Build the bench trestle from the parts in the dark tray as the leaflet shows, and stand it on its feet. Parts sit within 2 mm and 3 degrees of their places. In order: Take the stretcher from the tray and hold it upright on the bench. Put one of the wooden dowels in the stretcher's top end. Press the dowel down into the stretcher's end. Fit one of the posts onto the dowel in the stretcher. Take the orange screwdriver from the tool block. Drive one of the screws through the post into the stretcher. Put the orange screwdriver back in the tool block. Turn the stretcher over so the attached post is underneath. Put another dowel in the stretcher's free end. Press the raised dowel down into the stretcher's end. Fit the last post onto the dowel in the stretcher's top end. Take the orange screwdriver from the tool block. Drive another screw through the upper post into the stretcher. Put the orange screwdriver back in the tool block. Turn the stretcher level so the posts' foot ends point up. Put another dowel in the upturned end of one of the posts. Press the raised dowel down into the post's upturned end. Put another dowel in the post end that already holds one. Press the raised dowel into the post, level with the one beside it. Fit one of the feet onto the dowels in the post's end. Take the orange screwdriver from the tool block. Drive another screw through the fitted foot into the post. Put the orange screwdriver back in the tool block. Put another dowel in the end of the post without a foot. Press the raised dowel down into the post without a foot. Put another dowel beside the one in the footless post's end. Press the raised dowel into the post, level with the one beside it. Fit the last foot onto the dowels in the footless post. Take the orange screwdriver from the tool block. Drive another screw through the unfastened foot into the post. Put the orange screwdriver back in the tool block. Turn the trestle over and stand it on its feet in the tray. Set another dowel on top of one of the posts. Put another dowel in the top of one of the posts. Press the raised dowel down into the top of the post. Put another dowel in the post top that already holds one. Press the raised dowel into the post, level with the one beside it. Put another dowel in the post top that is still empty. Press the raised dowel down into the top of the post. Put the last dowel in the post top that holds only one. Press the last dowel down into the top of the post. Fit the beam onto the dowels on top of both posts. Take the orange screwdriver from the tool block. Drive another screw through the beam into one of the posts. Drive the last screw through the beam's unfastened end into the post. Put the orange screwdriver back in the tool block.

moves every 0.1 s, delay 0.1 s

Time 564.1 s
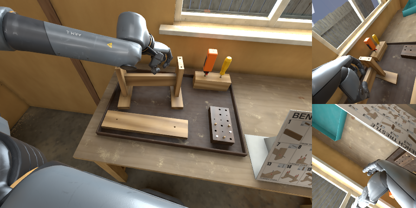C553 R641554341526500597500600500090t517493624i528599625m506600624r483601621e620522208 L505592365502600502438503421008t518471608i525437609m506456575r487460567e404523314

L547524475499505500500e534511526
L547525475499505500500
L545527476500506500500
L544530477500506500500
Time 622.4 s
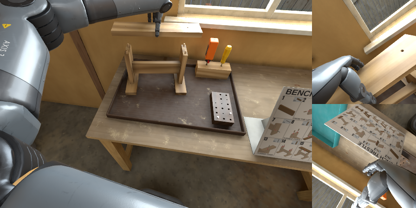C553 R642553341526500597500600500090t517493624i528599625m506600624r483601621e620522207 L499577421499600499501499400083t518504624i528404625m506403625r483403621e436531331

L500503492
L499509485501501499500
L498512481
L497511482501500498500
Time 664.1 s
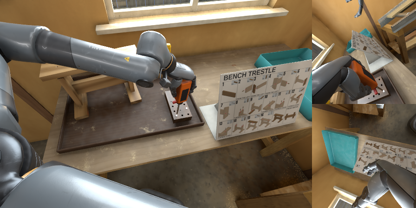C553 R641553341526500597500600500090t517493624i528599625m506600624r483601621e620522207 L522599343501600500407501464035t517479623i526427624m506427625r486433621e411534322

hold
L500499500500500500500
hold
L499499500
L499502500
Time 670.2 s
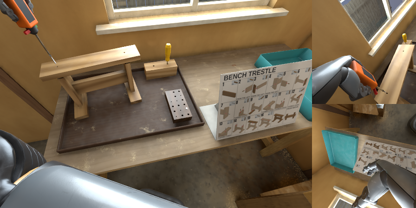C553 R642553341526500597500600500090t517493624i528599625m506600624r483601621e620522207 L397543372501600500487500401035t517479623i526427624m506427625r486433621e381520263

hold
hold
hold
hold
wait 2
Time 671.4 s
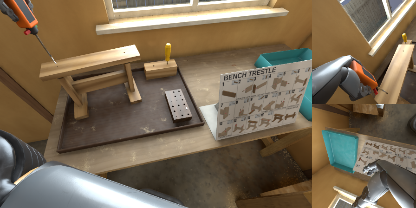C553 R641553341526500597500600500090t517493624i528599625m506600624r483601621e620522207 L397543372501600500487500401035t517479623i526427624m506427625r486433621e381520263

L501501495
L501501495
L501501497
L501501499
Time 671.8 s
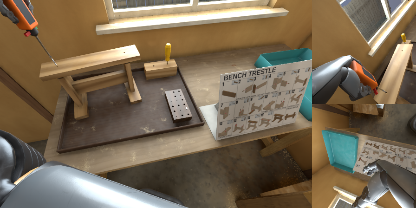C553 R642553341526500597500600500090t517493624i528599625m506600624r483601621e620522207 L397544370501600501486501401035t517479623i526427624m506427625r486433621e381520261

L500502500
L500503500
L500504499
L500505499
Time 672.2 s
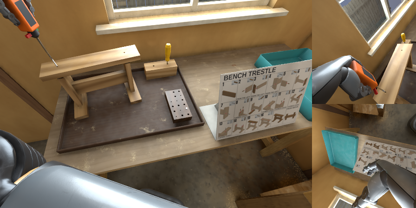C553 R641553341526500597500600500090t517493624i528599625m506600624r483601621e620522207 L398545370501600501486501401035t517479623i526427624m506427625r486433621e381520260

L500507499
L500508500e499503498
L501510500e499503498
L501511500e499502497
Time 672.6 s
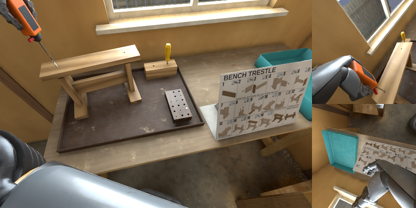C553 R642553341526500597500600500090t517493624i528599625m506600624r483601621e620522207 L397548370501600501486501401035t517479623i526427624m506427625r486433621e381520259

L500510499
L500506499501500500500
L500503499
hold
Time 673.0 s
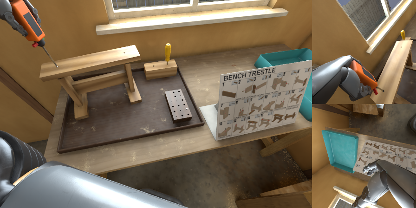C553 R642553341526500597500600500090t517493624i528599625m506600624r483601621e620522207 L397553370501600501486501401035t517479623i526427624m506427625r486433621e381521258

hold
hold
hold
L500504500t505458483i499523494
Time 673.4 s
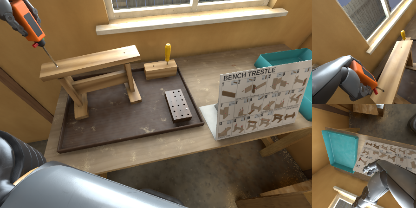C553 R641553341526500597500600500090t517493624i528599625m506600624r483601621e620522208 L397553370500600502486502401035t517479623i526427624m506427625r486433621e381521258

L501506500
L500509500
L500512501
L499514501
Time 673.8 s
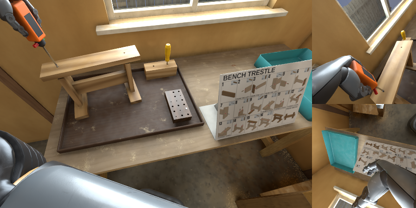C553 R641553341526500597500600500090t517493624i528599625m506600624r483601621e620522208 L397553370500600502486502401035t517479623i526427625m506427625r486433621e381521258

L499516502t505457482i498525492m500517495
L499517502
L499517502
L499518502
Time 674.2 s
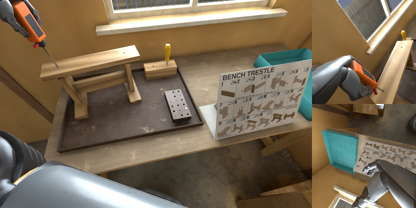C553 R641553341526500597500600500090t517493624i528599625m506600624r483601621e619522209 L397553371500600503486503401035t516479623i526427624m506427625r486433621e380521259

L499518503
L499519503
hold
hold
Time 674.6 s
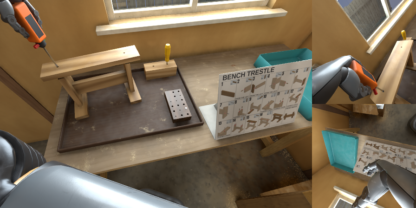C553 R641553341526500597500600500090t517493624i528599625m506600624r483601621e619522209 L397554371500600503487503401035t516479623i526427624m506427625r486433621e380521259

L498519503
hold
hold
L499519503
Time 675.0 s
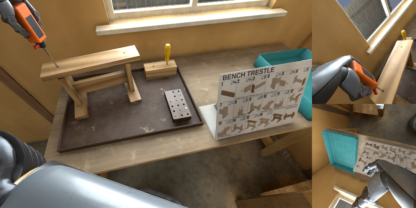C553 R641553341526500597500600500090t517493624i528599625m506600624r483601621e619522209 L397554371500600503487503401035t516479623i526427624m506427625r486433621e380521259

hold
L499519502
hold
L498519503
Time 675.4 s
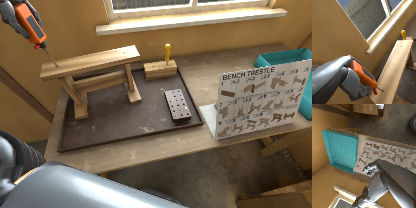C553 R641553341526500597500600500090t517493624i528599625m506600624r483601621e619522209 L397554371500600503487503401035t516479623i526427624m506427625r486433621e380521259

L498519503
L499519503
L499519503
L499519503
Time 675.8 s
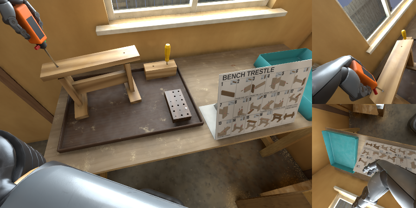C553 R641553341526500597500600500090t517493624i528599625m506600624r483601621e619522209 L397555371500600503487503401035t516479623i526427624m506427625r486433621e380521259

L499519503
L499520503
hold
hold
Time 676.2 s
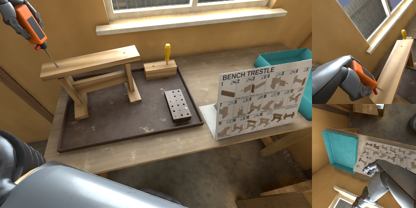C553 R641553341526500597500600500090t517493624i528599625m506600624r483601621e619522209 L397555371500600503487503401035t517479623i526427624m506427625r486433621e380521259

hold
L498519503
L499520503
hold
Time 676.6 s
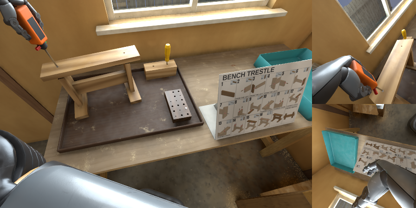C553 R641553341526500597500600500090t517493624i528599625m506600624r483601621e619522209 L397556371500600503487503401035t517479623i526427624m506427625r486433621e380521259

hold
hold
L499520503
hold
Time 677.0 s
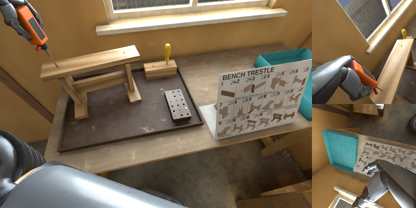C553 R641553341526500597500600500090t517493624i528599625m506600624r483601621e619522209 L397556371500600503487503401035t518479623i526427624m506428625r486433621e380521259

hold
hold
L499520503
hold
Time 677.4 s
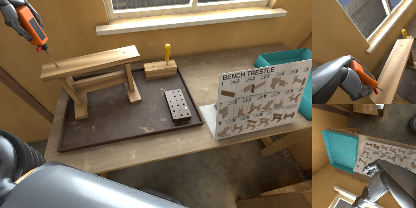C553 R641553341526500597500600500090t517493624i528599625m506600624r483601621e619522209 L397556371500600503488503401035t519479623i526427624m506428625r486433621e380521259

hold
hold
L499520503
hold
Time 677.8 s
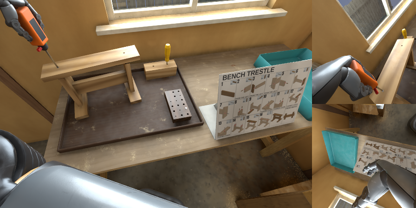C553 R641553341526500597500600500090t517493624i528599625m506600624r483601621e619522209 L397556371500600503488503401035t520479623i526427624m506429625r486433621e380521259

hold
hold
hold
L499520503
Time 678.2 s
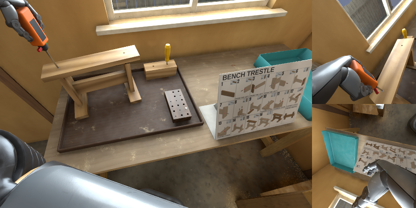C553 R641553341526500597500600500090t517493624i528599625m506600624r483601621e619522209 L397557371500600503488503401035t520480623i526427624m506429625r486433621e380521259

hold
hold
hold
L500514503
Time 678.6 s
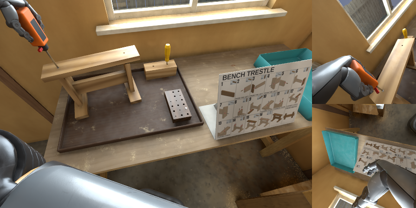C553 R641553341526500597500600501090t517493624i528599625m506600624r483601621e619522209 L397557371500600503488503401035t522480623i526427624m506430624r486433621e380521259

L500509503
L500503503
L500496502
L501487500
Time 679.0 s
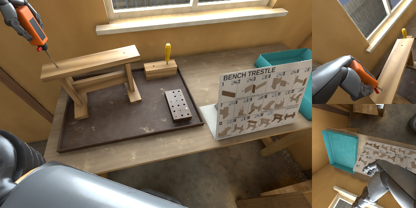C553 R641553341526500597500600500090t517493624i528599625m506600624r483601621e620522208 L397556370500600501488501401035t520480623i526427624m506429625r486433621e381521258

L503480499
R500500499 L516484496t506457482m500518493
L531493494
L545497494
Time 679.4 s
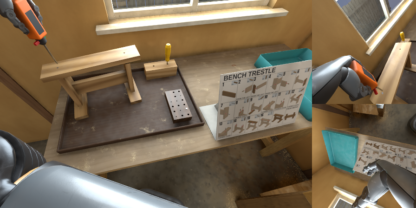C553 R641553341526500597500600500090t517493624i528599625m506600624r483601621e620522207 L402551369501600501486501401035t517479623i526427624m506427625r486433621e381521258

R501501501 L554498494t507457482
L558500493500502500500e500501513
L559501492500503500500
R500500499 L557502492500505500500
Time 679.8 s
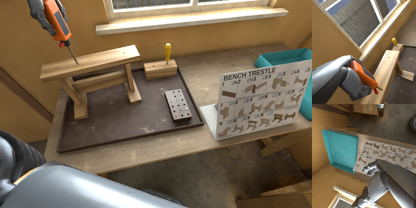C553 R641553341526500597500600500090t517493624i528599625m506600624r483601621e620522208 L425550367500600501484501401035t518479623i526427624m506428625r486433621e381520261

L556505492500509499500t507457482
L556509492500513499500
L556511493500516499500
R501501499 L556514493500519499500
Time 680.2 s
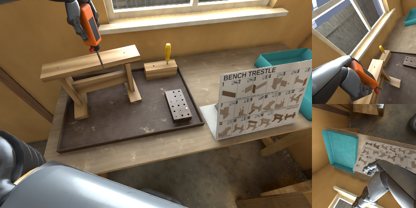C553 R641553341526500597500600500090t517493624i528599625m506600624r483601621e620522208 L450554364501600501470501405035t520479623i526427624m506428625r486433621e382519271

L556516493500522499500
L554519493500522500500t507457482
L553521493500521500500
L551523494500519499500
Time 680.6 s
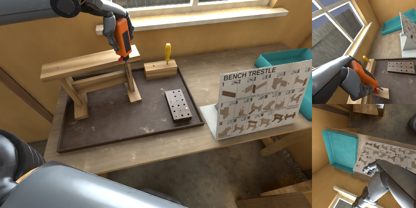C553 R641553341526500597500600500090t517493624i528599625m506600624r483601621e620522207 L473561361501600501442501419035t521479623i526427624m506428625r486433621e386519284

L550525495500516499500e517505536
L550527494500512499500
L550528494501509499500
L548530494501507499500
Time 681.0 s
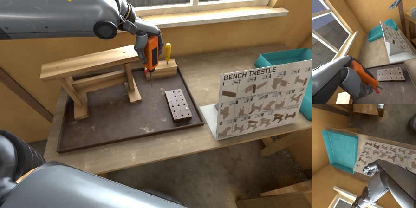C553 R642553341526500597500600500090t517493624i528599625m506600624r483601621e620522207 L493571358502600500427501432035t522479623i526427624m506429625r486433621e393522301

L547532494500504499500
L546533494
L546534495e535519532
L546534495
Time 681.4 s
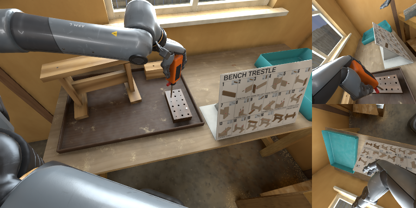C553 R642553341526500597500600500090t517493624i528599625m506600624r483601621e620522207 L516587355502600499422501437035t522479623i526427624m506429625r486433621e406529317

L544532495
L534526495501500500500
L521517497
L510508499
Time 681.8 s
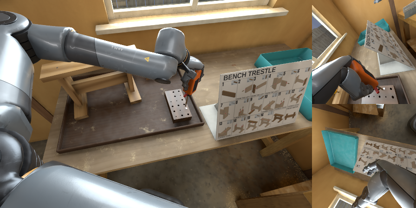C553 R641553341526500597500600500090t517493624i528599625m506600624r483601621e619522207 L532599353502600500422501438035t522479623i526427624m506429625r486433621e421538327

R498498500 L503503500
hold
L500499500
R501500499
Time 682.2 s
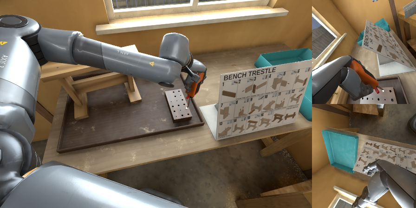C553 R641553341526500597500600500090t517493624i528599625m506600624r483601621e620522208 L534601353502600500422502438035t522479623i526427624m506429625r486433621e425540329

hold
L500499500
R499500499
hold
hold
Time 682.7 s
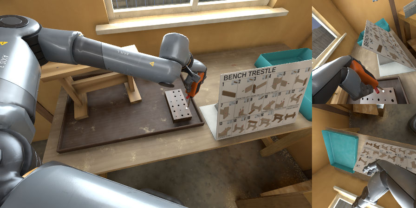C553 R642553341526500597500600500090t517493624i528599625m506600624r483601621e620522207 L535601353502600500422502437035t522479623i526427624m506429625r486433621e425540329

hold
L499499500
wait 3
L500499501500500501500
L500499502500500502500
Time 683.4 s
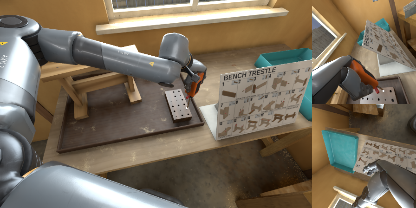C553 R641553341526500597500600500090t517493624i528599625m506600624r483601621e620522207 L534601353502600500422502437035t522479623i526427624m506429625r486433621e424540329

L500499501500500502500
L500500500
L500501499
L500502499
